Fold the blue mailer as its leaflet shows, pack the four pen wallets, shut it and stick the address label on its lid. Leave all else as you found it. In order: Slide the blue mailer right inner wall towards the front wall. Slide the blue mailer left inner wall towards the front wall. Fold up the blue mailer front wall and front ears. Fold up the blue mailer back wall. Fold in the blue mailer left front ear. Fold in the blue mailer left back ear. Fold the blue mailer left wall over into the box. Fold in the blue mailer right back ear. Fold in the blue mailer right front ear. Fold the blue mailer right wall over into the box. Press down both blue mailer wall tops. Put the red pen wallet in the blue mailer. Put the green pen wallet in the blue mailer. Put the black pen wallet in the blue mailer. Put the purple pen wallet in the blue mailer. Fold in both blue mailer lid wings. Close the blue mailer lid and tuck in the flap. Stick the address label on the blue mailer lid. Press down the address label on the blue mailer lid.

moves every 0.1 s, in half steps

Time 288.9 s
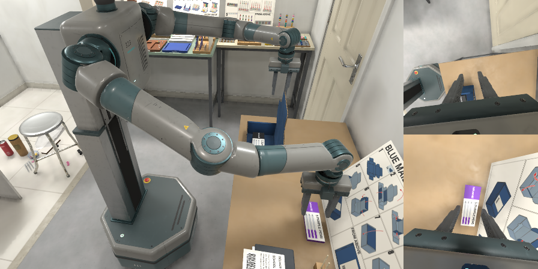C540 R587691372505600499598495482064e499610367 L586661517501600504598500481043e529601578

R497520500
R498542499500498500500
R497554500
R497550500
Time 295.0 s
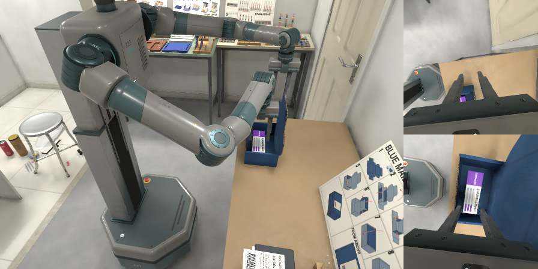C540 R553677453505600500598495482058e501622384 L586661517501600504598500481043e529601578

R478466379504500505500
R478470376504500505496 L498498496
R484470378504500505500 L494500481
R494472385504500505496 L489504463
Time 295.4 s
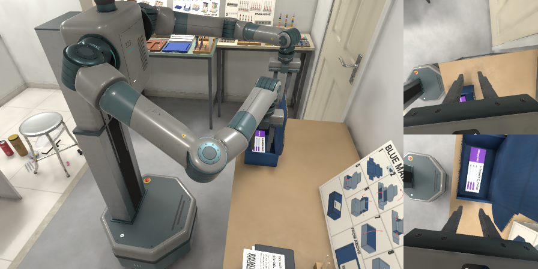C540 R550672434503600502598498482049e494618366 L586661517501600504598500481043e529601577

R521478402 L487508449
R550486423502500504500 L487510446499500502500
R576492456 L488510445
R587494488 L488510447
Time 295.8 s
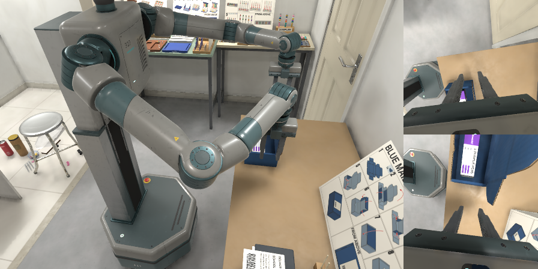C540 R557669417500600504598501482045e493614360 L584663507500600504598501481043e531602571

R577496533 L488510447
R558498561 L489508450
R533498558 L489504463500500500500
hold
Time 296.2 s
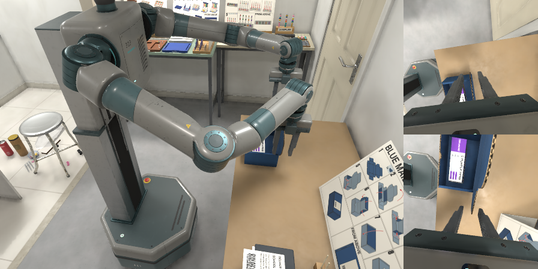C540 R568669424499600504598502482045e501611371 L583665499500600503598501481043e533604565

hold
hold
hold
hold
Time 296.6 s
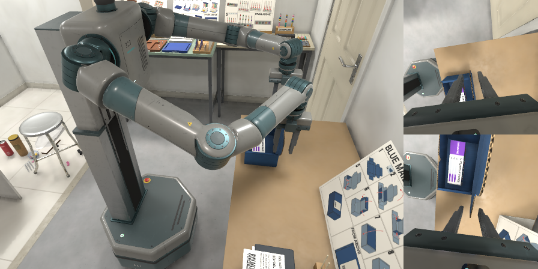C540 R569669426500600504598501482045e501611372 L582665498500600504598501481043e533604565

hold
R496498502 L499498502
R495498504498500499468 L499496502500500500470
hold
hold
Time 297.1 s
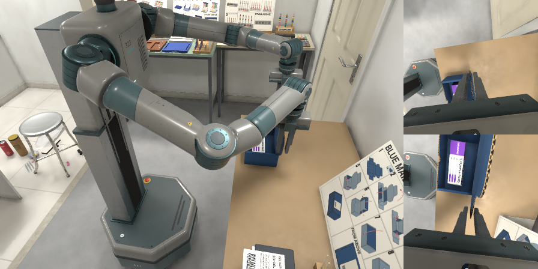C540 R569669426500600504598501482019e501611372 L583665498500600503598501481017e533604565

hold
R497498500500500500486 L497498500500500500486
hold
R497498500500506500500 L496498499500496500500
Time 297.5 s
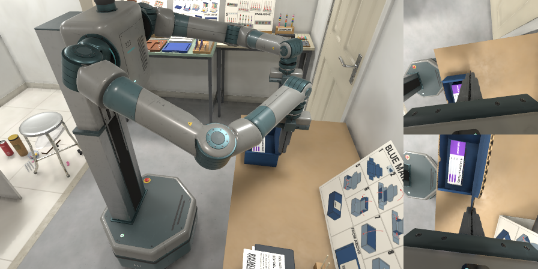C540 R569669426500600503598501481002e501611372 L583665498500600503598501481002e533604565

R488498504500526500500 L487498501500474500500
R477498508500552500500 L477498501500450500500
R469498512500570500500 L468498500501430498500
R466498517501576498500 L465498497501424498500
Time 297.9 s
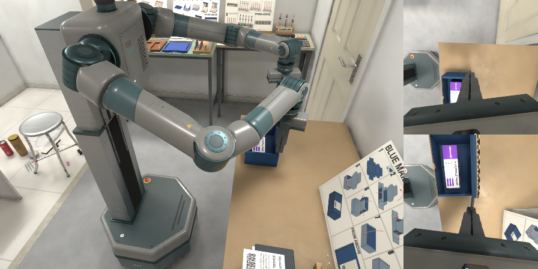C540 R567669427501600503593501463002e500613372 L581665498499600504600501499002e532605566

R468498521500578497500 L463498493500422497500
R470500525500578497500e493516503 L465498490500422497500
R473500527501578496500e498508503 L466500486498422496500e496506502
R474502530502578494500 L466502483496422495500e498504503
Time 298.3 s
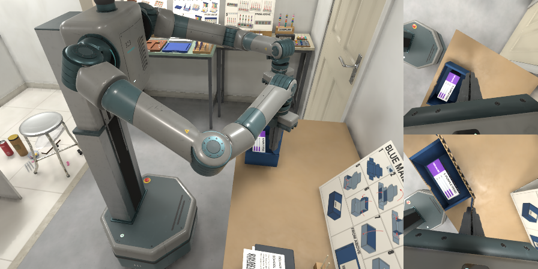C540 R561669431504600502562499422002e498616371 L574665497500600503587499550002e530608568

R475502531501576491500 L465502480495422494500
R478504534503576490500e500510507 L466504478494422491500
R482506536503576485500e500510507 L467504477491424489500
R484508536503576482500 L470506474489426485500
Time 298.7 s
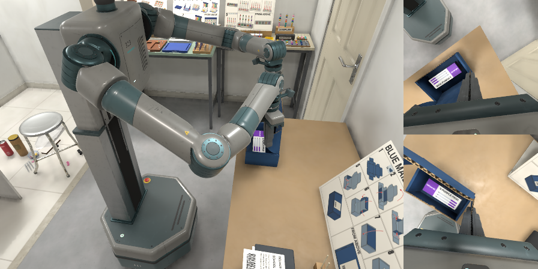C540 R557670436511599499520497402002e497619372 L569666493505600500555497584002e529611569

R487510535505574479500 L473508473486426482500
R488512533506568475500e492534519 L474512474485430480500
R487516522503548468500e488520499 L474516484484452474500
R484520513499524463500e482516484 L475520494487476466500
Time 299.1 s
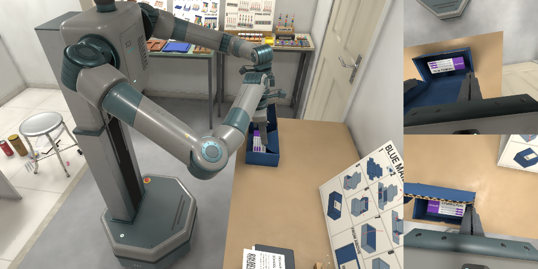C540 R556672442525597495479500402002e496624374 L565668489519598497517500599002e526618571

R481522506493508461500 L474524501489492463500
R483524503492502460500 L476526503491498461500
R486526502492500460500 L478528504491500461500
R487526501492500460500e476524488 L480528503492500460500
